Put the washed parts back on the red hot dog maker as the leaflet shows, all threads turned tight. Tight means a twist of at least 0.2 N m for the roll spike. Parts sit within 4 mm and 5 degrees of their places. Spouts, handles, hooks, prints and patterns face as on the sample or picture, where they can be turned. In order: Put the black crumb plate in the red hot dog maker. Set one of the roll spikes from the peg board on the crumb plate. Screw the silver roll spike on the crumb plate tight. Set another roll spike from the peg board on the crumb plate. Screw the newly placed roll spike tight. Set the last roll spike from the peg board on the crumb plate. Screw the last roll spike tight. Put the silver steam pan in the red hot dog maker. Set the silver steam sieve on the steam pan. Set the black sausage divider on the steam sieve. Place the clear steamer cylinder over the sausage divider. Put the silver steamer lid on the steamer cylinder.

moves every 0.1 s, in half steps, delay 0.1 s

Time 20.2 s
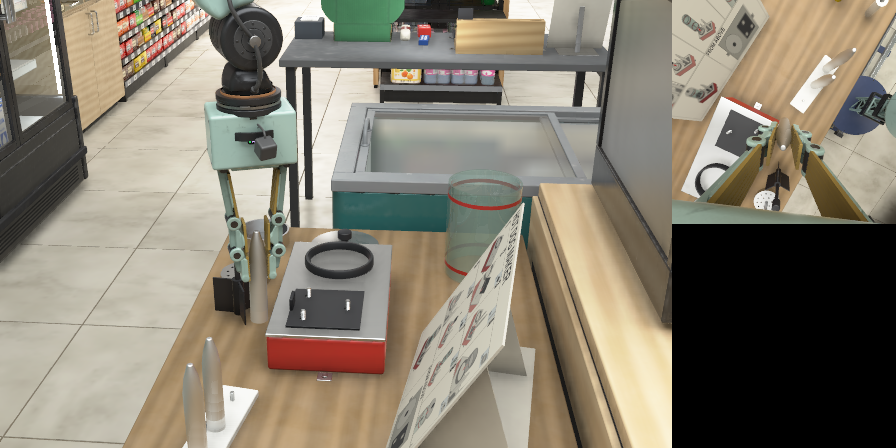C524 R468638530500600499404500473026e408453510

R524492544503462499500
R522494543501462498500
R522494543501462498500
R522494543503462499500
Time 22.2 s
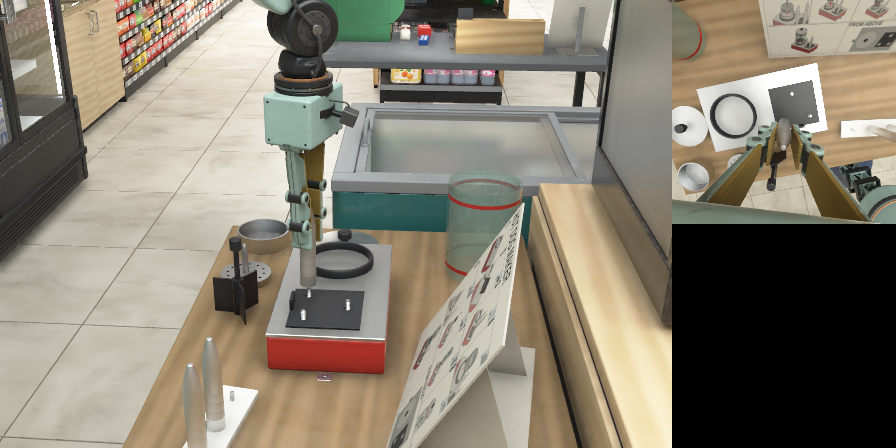C524 R485641563500600500458500409026e418465529

R499522502
R500520500
R500518500
R498510499
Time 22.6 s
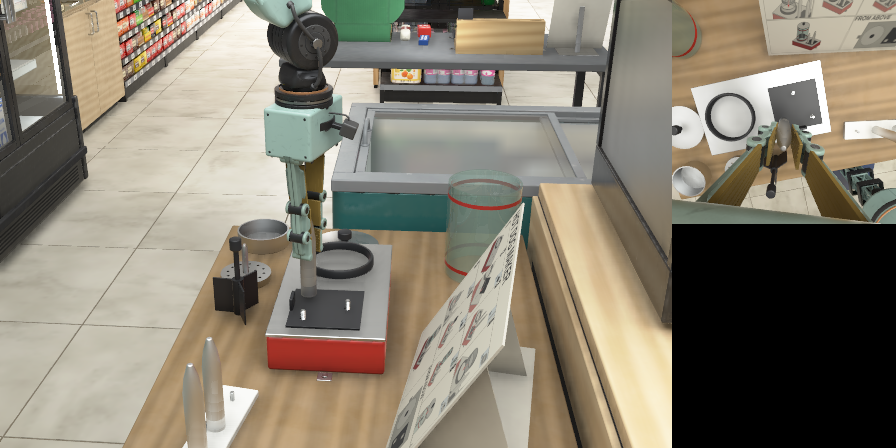C524 R485646563500600500458500409026e421468531

hold
hold
R500500500
hold
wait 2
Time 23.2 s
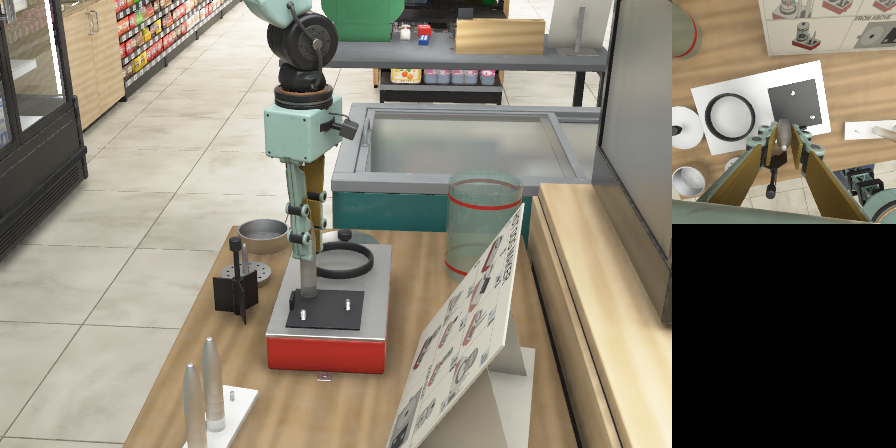C524 R485646563500600500458500409026e421468531

hold
hold
hold
hold
R500500500500500500512
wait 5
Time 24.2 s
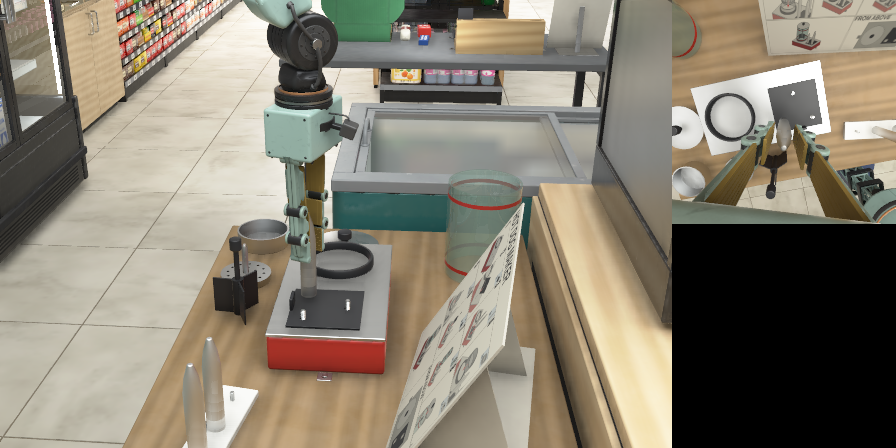C524 R485646563500600500458500409038e421468531

hold
hold
R502500501499500502462
hold
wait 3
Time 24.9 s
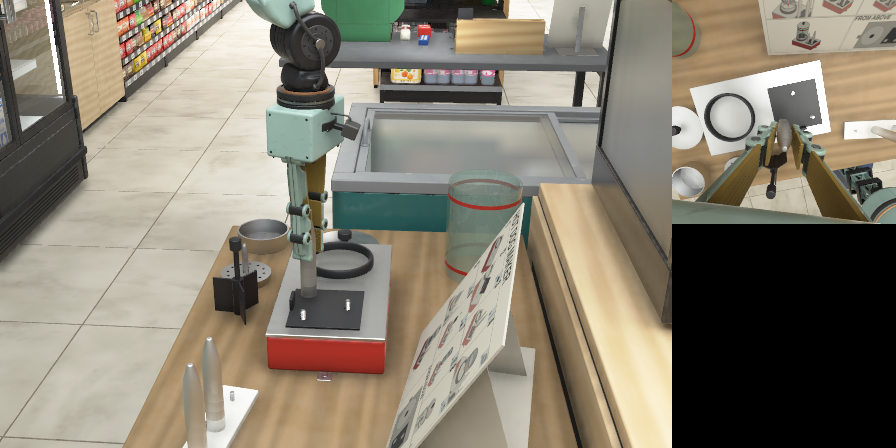C524 R485646563499600500458499409026e421469531

hold
hold
R502500501
R500502500
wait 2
R502502501501534498500
R502502501501570498500
